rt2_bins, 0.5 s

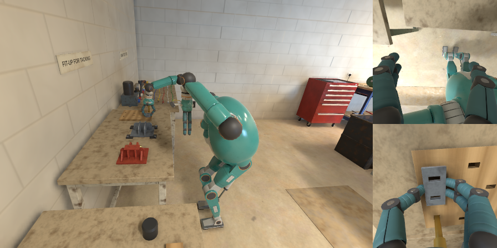R 591 -303 34, 7 0 -100, 100 1 7, 33, tips 0 -25 144, 12 25 146, -12 25 146. L 335 307 224, 0 0 -100, 0 -100 0, 126, tips 0 75 145, 12 -74 147, -12 -74 147. Base. Camera 436 1115 619, -12 -90 -43, -99 10 5

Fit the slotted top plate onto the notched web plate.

0 129 132 179 128 128 121 218 128 128 128 128 128 128 128 128 128 128 128 128 128 128 128 0 128 128 128 128 128 128 128 128 128 128 128 128
